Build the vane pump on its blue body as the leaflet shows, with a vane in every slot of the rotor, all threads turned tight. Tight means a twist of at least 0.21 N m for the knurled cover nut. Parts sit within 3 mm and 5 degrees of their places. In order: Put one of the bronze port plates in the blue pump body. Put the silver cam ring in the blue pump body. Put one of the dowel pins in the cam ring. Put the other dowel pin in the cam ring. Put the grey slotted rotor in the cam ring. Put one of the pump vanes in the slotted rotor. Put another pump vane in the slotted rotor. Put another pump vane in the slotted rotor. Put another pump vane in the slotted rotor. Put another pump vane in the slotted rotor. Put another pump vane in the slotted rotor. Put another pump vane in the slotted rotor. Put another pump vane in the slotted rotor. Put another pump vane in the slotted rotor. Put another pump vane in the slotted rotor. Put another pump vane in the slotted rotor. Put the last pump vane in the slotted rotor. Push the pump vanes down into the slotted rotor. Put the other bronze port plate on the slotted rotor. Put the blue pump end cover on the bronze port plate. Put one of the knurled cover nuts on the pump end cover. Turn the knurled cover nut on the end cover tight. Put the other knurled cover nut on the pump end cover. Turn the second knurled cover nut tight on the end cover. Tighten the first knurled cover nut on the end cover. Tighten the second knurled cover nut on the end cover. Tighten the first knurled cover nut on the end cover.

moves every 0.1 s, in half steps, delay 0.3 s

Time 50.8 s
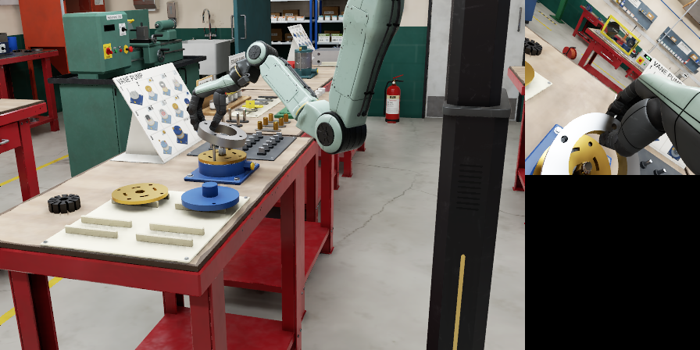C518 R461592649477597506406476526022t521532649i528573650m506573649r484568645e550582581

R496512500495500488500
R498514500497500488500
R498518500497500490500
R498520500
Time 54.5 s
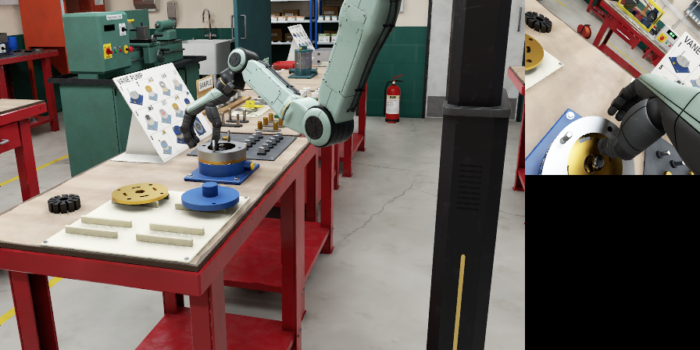C518 R459603649498600498404499527047t519523649i527588650m505589650r484589645e543578587

hold
R500500498
hold
hold
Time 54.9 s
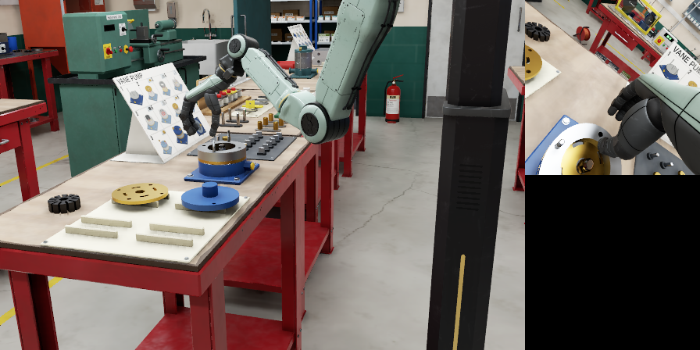C518 R459595649498600499404498527046t519524649i527588650m505589650r484589645e541577589

hold
Rt500499500i500502501m500499499
Rt500491501i499511502m500489494r500494498
Rt500479501i496522501m501474476r501478485
Rt500471499i494527499m502467454r502460458
Rt500473497i494525496m502478450r503467448
Rm501492468r502485458
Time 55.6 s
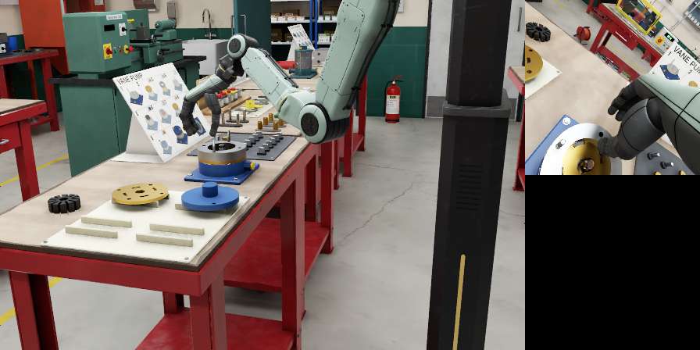C518 R459595649498600498404499527048t519521649i526592651m505585648r484587644e541577589

Ri499506498r501498480
Rm500500496r500499492
Rr500501494
hold
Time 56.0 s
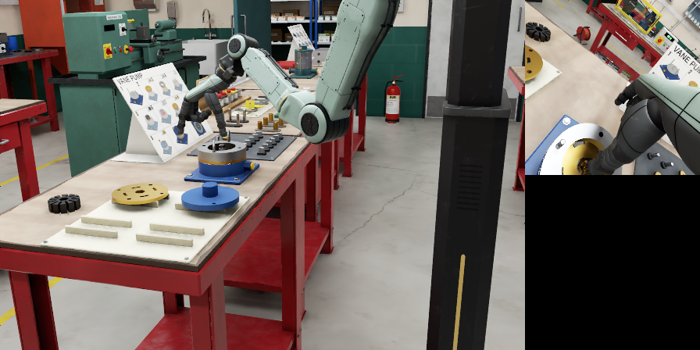C518 R459595649498600498404499527079t519490648i520624649m508553594r487547591e541577589

hold
hold
R501494512502502500500t500506502i499494502
R504488526504502498500t500509502i499489502
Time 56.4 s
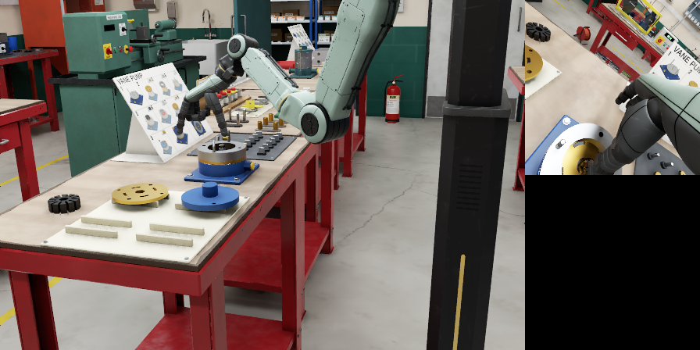C518 R459595649498600498404499527082t519487647i520625648m508553590r487547581e541577589

R506484549508506497500t500512501i500487501
R508484571510508497500t500511500i500488500
R509490591512510495500t500509499i500490499
R509498605517514493500t500508500i500490500
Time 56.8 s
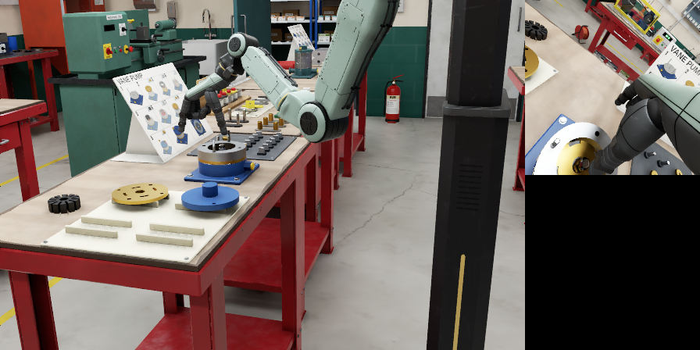C518 R460594652499600500404499528075t519492649i519619650m508553590r487548580e540577591

R511514609519514494500t500509500i500490500
R511528609519514494500t500510500i500490500
R511536609517514493500t500510500i500489500
R509540609517514493500t500510500i500489500
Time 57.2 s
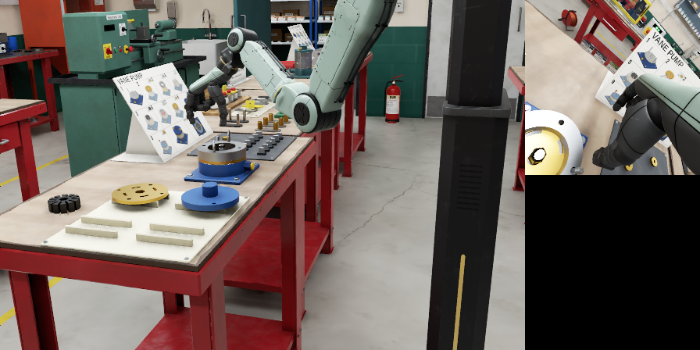C518 R462592671503600509406500535054t519505649i519604650m508553590r487548580e537572599

R509542607519512492500t500510500i500489500
R510542599519512492500t500510500i501489500
R507538581515510493500t500510500i500495500
R505532561510508497500t500510500i500495500
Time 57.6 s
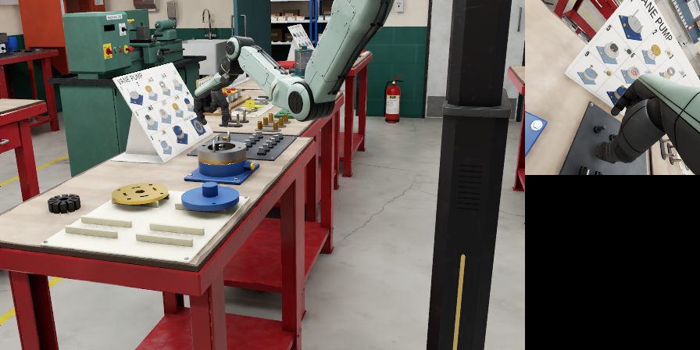C518 R464599696510598519411500545035t519517649i519590650m508553590r487548580e534566608

R503524538508504499500t501503499i501495499
R502516518506502499500t502515496i503481496m500500497r500500497
R500508504t500501500i500499500m501500500r499500500
Rt500506499i500497499m500499500r500500499
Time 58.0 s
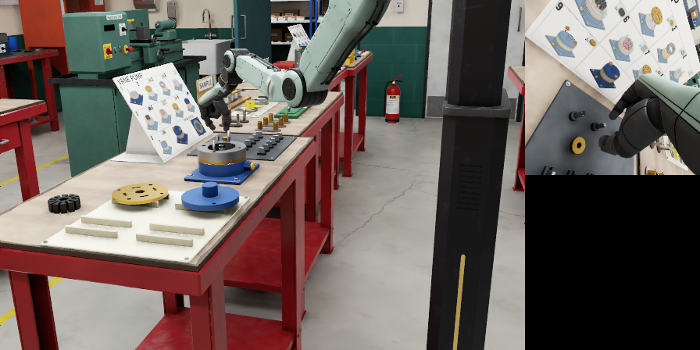C518 R466607715517595527414501551018t519530649i520582650m508553590r487548580e531560616

Rt499495502i498509502m500500502r500500502
hold
Rt499498501i499504501
R496502502t500504500i500497500
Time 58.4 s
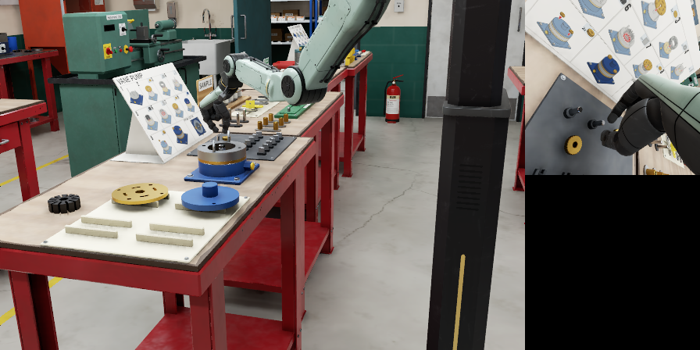C518 R466610717518594529415500552007t520537648i521573649m508553588r486548579e530559616

R492506503t500506500
R490512505t500506500
R490518505t500505500i500497500
R494520501t500504500i500497501
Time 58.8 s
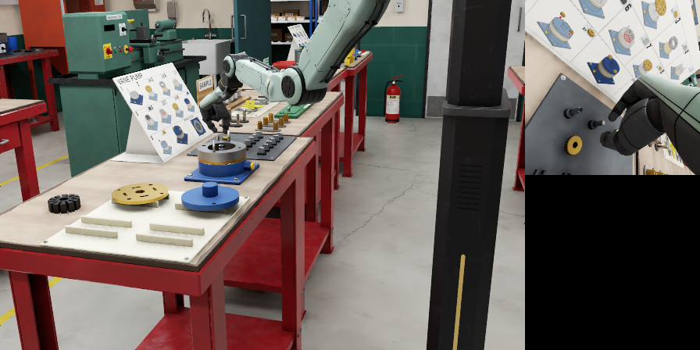C518 R466610717518594529415500552011t519535649i521577650m508553590r486548580e530559617

R498518500t500504500i500497501
R500514500t500504500i501495500
R500510500t500504500i501493500
Rt500500499i500497499
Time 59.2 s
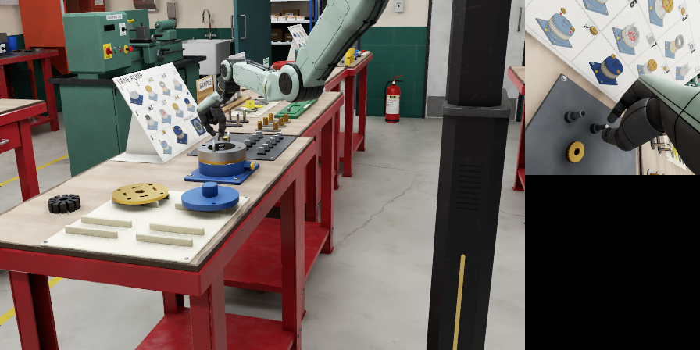C518 R464613718518594529415500552002t520542649i521573650m508553590r486548580e529557618

R500502500t501504498i501495498m500500499r500500499
Rt501509497i501492497m500499496r500500496
Rt501512497i501490497
Rt501511497m500500496r500500496
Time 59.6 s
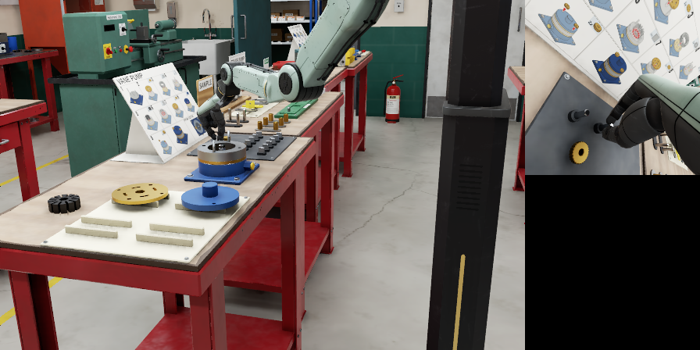C518 R464616718518594530415500552000t519544649i521570651m508553590r486548580e529557618

Rm500500496r500500497
Rt502509497i502490496m500500496r500500497
Rm500500496r500501497
Rm500500496r500501497
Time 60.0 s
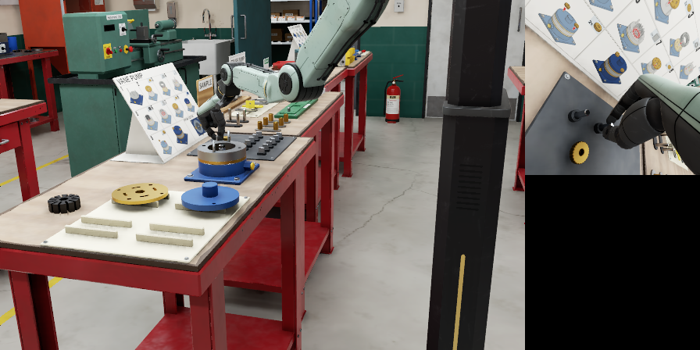C518 R464616718518594529415500552000t519545648i521569650m508552586r486548576e529557618

R500498500
R500494500m500500496r500501497
R500488500
R500484498
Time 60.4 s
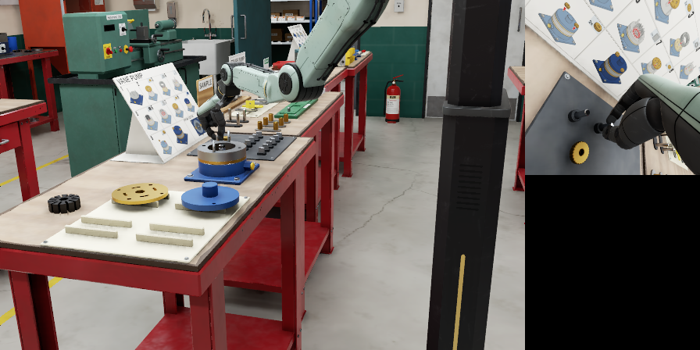C518 R464616718518594529415500552000t520545648i522569650m508552581r486549572e529557618

R499474488m500502498r500501498
R498464476500498500500
R498456456500496500500
R495450437500494500500
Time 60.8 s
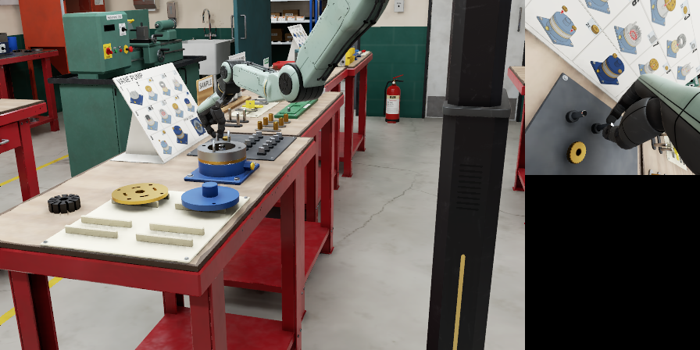C518 R464614718518594530415500552000t520545648i522569650m508552577r486550569e529557618

R495452417498492500500
R494458403498490500500
R491466391498488498500
R492472383498486498500
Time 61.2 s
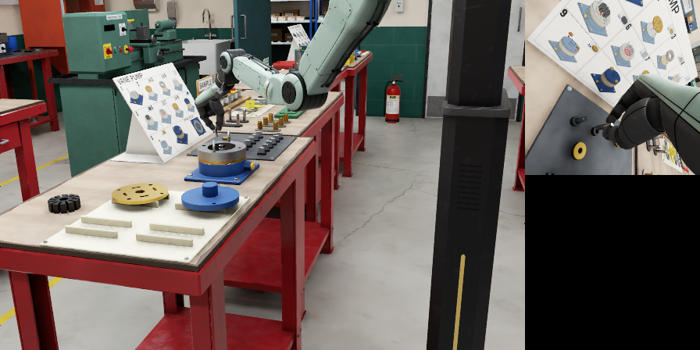C518 R463604709516594531413499550000t520545648i522569650m508554575r486551567e531563611

R492476381498486500500
R492480381498488500500
R492484383498488498500
R491490389498488498500
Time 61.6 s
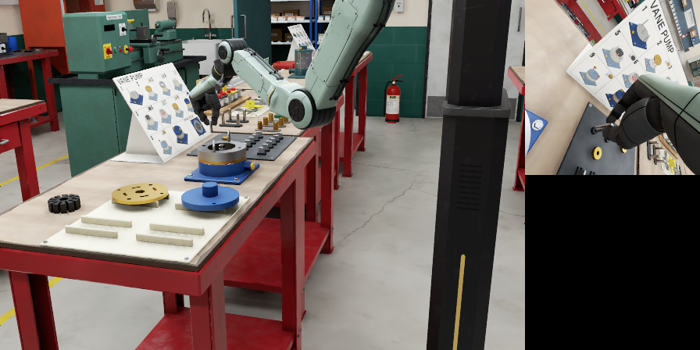C518 R462596689514594532410499543000t520545648i522569650m508554575r486551567e535572598

R492498407498490498500
R494504427498492500500
R496508455
R498508478498498500500
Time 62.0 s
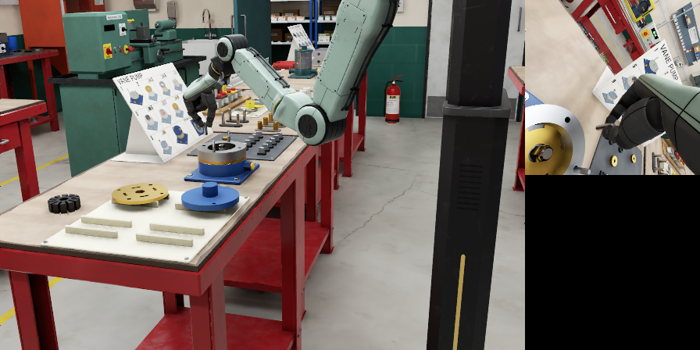C518 R460592663511594533406499534000t520545648i522569650m508554575r486551567e539578585

hold
R498502498
hold
Rt503510497i501491497r500501500
